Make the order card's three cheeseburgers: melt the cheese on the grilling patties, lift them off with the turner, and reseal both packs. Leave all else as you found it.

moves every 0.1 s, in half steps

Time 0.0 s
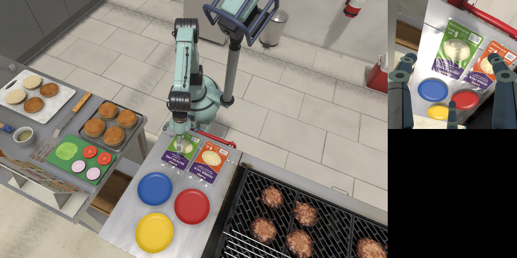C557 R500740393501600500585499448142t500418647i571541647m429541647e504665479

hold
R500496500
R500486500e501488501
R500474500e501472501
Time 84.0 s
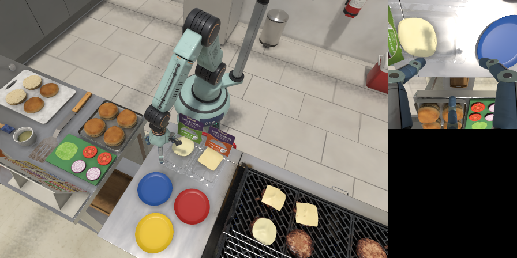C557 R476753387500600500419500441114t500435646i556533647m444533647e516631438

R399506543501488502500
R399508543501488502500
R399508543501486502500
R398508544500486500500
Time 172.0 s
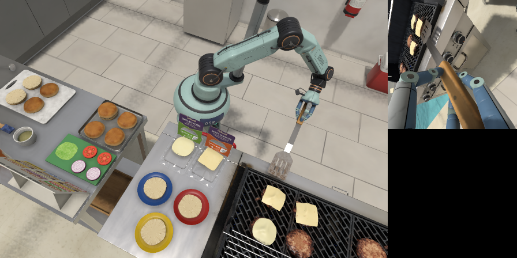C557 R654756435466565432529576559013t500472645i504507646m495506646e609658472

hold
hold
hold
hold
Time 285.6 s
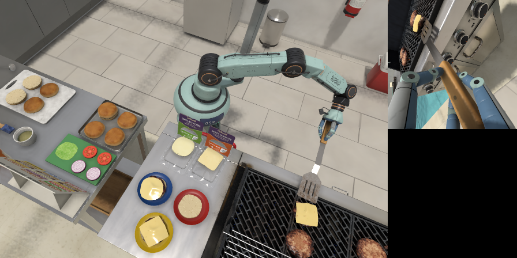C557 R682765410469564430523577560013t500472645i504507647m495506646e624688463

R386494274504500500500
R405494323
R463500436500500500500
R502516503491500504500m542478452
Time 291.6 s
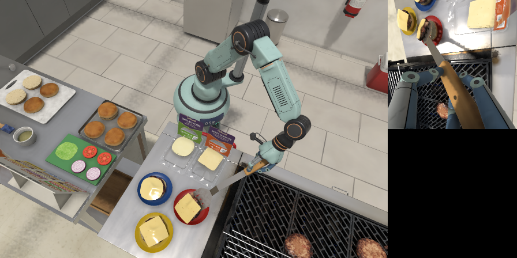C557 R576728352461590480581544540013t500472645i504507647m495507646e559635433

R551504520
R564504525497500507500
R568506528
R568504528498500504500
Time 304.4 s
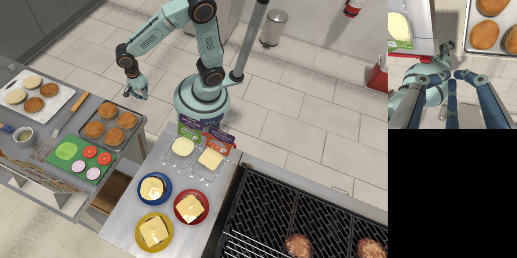C557 R457733444518598502438510578008t500488646i510506646m490506646e514624462

R605472478513468494500
R603472479514470496500
R603472479514470496500
R606472480513468494500
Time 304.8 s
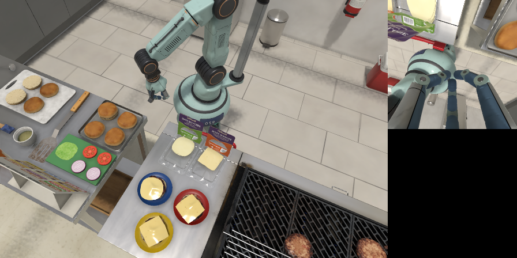C557 R480727441518597516422504562008t500488646i510506646m490506646e532622466

R605474478513468494500
R604476476513468494500
R600482474511472495500
R599490469507482496500
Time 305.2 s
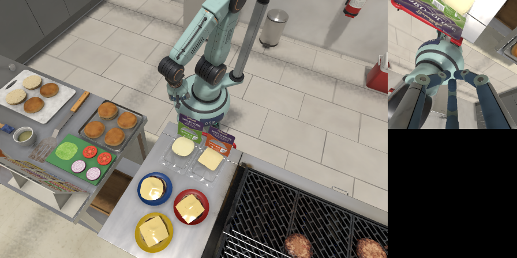C557 R502722436515595529410501544008t500488646i510506646m490506646e543622475

R594504461505490497500
R587524451
R556536440
R508536428496502498500
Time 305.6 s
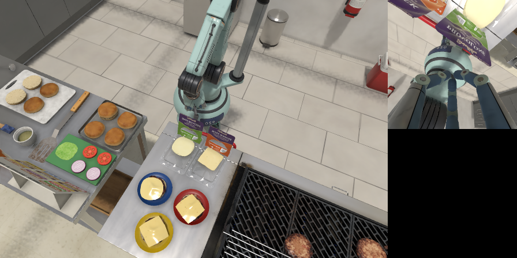C557 R517728425514594531409500541008t500488646i510506646m490506646e540621475

R472526416493502500500
R456512409489500502500
R451510405486500504500
R451520405484500508500
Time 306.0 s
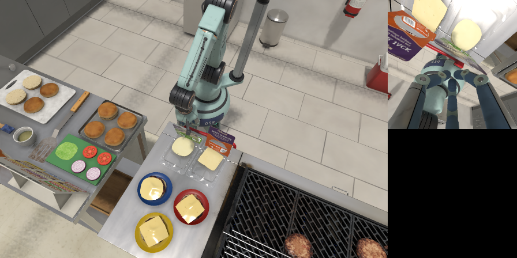C557 R508731406512596524409501541008t500488646i510506646m490506646e533623459

R452534407482500509500
R456548414480500510500
R460562423480500510500
R463576431479500511500
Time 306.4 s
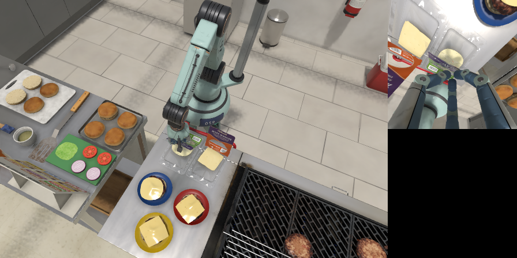C557 R499743388505599512409500541008t500488646i510506646m489506646e526627445

R469588441480500510500
R477596453482500509500
R484592468485500507500
R491578482491500504500
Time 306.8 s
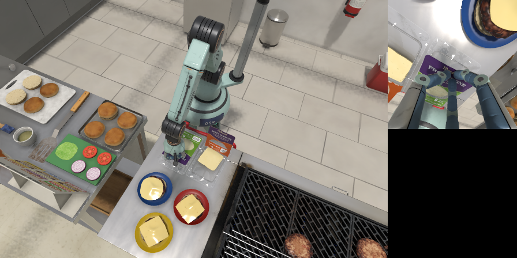C557 R494762379500600501409499541008t500488646i510506646m489506646e521633432

R496562491
R501548497
R500534500
hold
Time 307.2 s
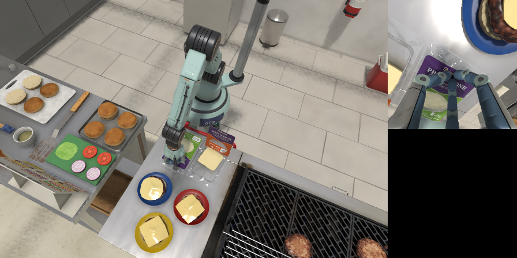C557 R494770378500600500409500541007t500489646i510506646m490506646e518638425

R500492500
R500454500t500504498i494496497m506496497
R504420507502496499500t500510495i487493492m513493492
R516412521502488496500t500511494i486492491m514492491
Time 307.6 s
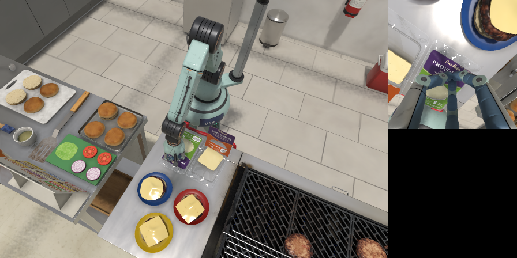C557 R495759379500600500408500539000t500492644i506503644m494503644e520634431

R525426531504480495500t500496503i504502503m496502503
R530444540506472491500t500496502m496503503
R535456544509466487500t500496502
R539458546509464487500
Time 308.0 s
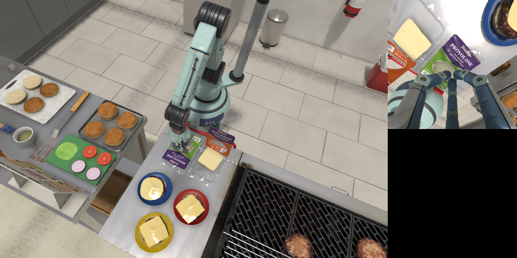C557 R502746388506600505402505518007t500488646i510505647m490506646e526627444

R541460550508464490500i501501500
R542458551508462490500
R540460551509462487500
R539460549509464487500
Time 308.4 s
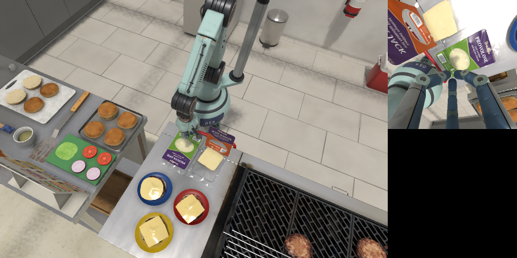C557 R511737399511599512401513491008t500488646i510506647m490506646e531624455

R540460548509464487500
R541458550509464487500
R543460548509464487500
R543464544510464489500
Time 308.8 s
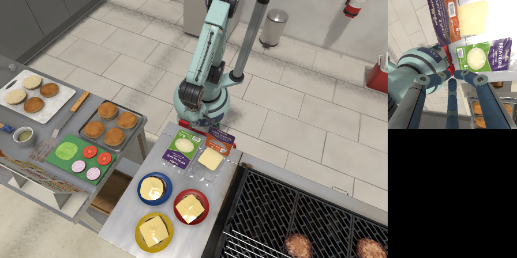C557 R520728410515597521409522465008t500488646i510506647m490506646e536622465

R544468536510464489500
R546474527509464487500
R561480518506472491500
R585486507504486495500
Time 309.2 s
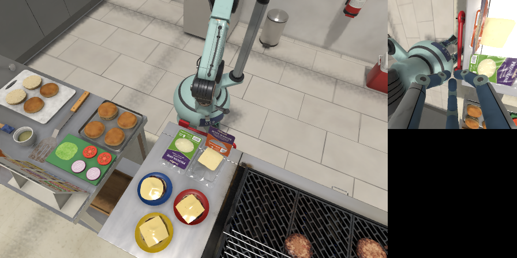C557 R532723416515594529421529447008t500488646i510506647m490506646e538621472

R603496493
R606510477501500497500
R577526457
R535546440499502498500
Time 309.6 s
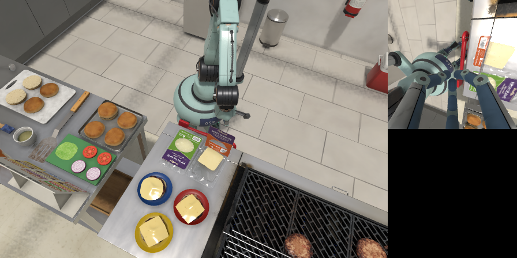C557 R551726410515594530421530446008t500488646i510506647m490506646e537622468

R493542423496502500500
R463518410492502503500
R448506405487500506500
R447514406484500508500
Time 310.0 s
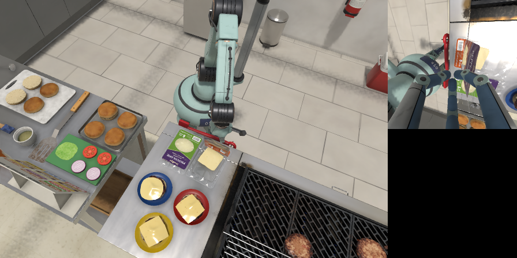C557 R543731391512596525421524444008t500488646i510506647m490506646e537624452

R449530407482500509500
R452548410480502510500
R464544433484502508500
R481522467
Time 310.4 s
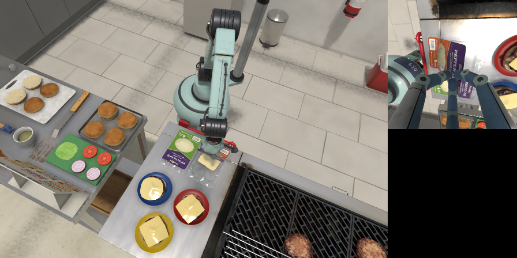C557 R535739374507599514419514443008t500488646i511506647m490506646e536629439

hold
R498500501
R498502501498500501500
hold
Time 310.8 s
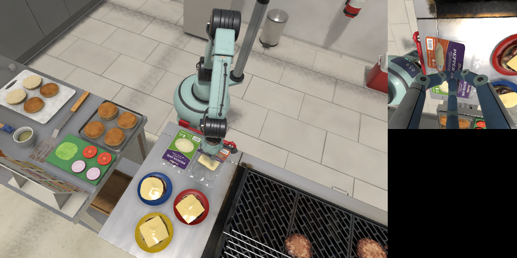C557 R534739374507599513419513443008t500488646i511506647m490506646e535629439

hold
R487534473493500504500
R474572448484500508500
R472594445482500509500
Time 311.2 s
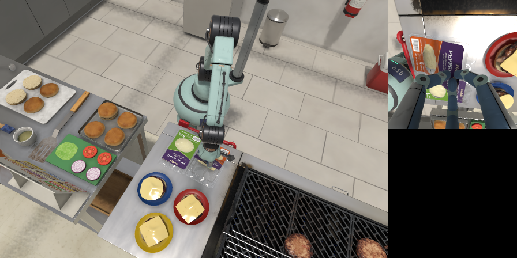C557 R531749367503600506419506442008t500488646i511506647m490506646e535631433

R477598457484500508500
R485588474489500505500
R492570488
R497558495
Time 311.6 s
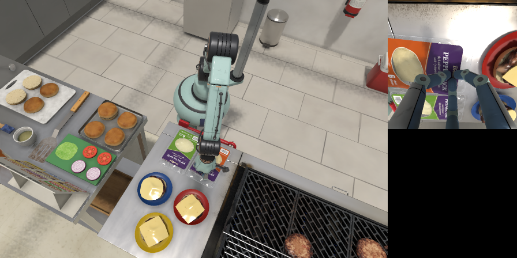C557 R528765362500600500419500442008t500488646i511506647m490506646e534639421

R499544498498500501500
R500524500
R499508503
R498480501t500499501m499500501
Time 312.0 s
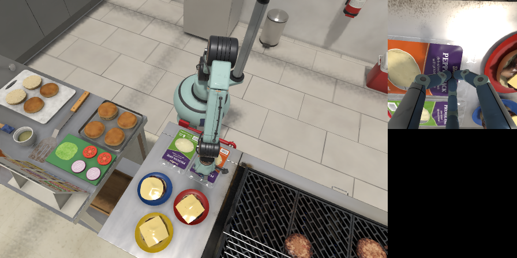C557 R528770362500600499419499442007t500489646i510506646m490506646e534640419

R497448502t500492501i507504501m493504501
R485424510500496500500t500480500i517509500m483509500
R468424521500490500500t500480500i517510500m483510500
R448444531500478500500
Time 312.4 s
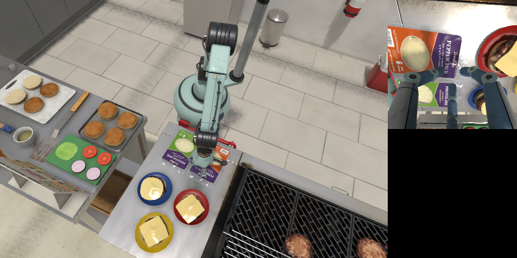C557 R523755365500600499422499437041t500470647i524514647m476514647e533634428

R432466539500470500500m493504500
R422478545503468501500
R419480547501468502500
R418482550501466502500
